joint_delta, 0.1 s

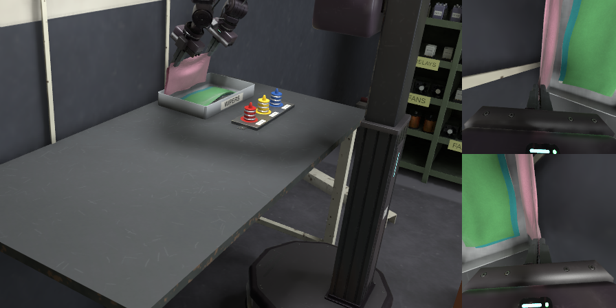R joints 88 33 -113 87 -47 -25 51, 621 -160 151, 49 -1 -87, 87 -2 49, 3. L joints 85 17 -110 77 -52 -25 55, 628 53 153, 49 -1 -87, -87 3 -49, 3. Torso joints 844. Base. Camera -407 1559 671, 42 -80 -43, -87 -49 8

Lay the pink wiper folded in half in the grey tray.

R477510485516553457488503 L480508482518542455497501 B500500500
